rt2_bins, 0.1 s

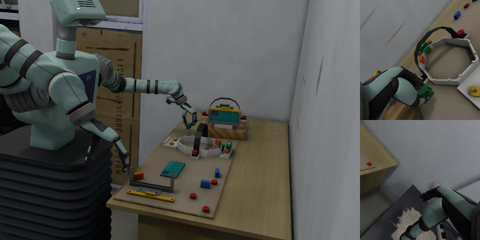R 391 -400 306, 0 0 -100, 100 0 0, 81, tips 13 -10 103, 18 89 104, 3 90 105. L 364 610 90, 0 0 -100, -100 4 0, 12, tips 13 -26 104, 18 -51 105, 4 -51 106. Base. Camera 752 -1147 685, -23 92 -30, 96 26 6

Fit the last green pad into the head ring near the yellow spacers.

0 128 128 128 128 128 128 0 128 128 128 128 128 128 128 128 128 129 125 129 128 128 113 255 128 128 128 128 128 128 128 128 128 128 128 128
